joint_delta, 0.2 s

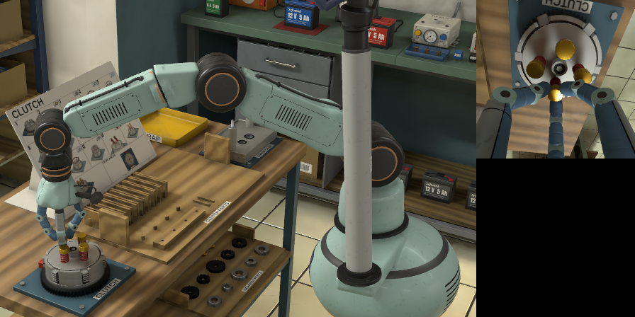R joints -37 52 55 -5 68 -31, 518 399 109, 0 -1 -100, 35 94 0, 14, tips 0 -15 145, 12 7 145, -13 9 145. Torso joints 293. Base. Camera -476 1502 1049, 41 -79 -46, -88 -47 3

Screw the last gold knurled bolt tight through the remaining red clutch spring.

R501497506499494800486t500519489i473485480m526485481 B500500500
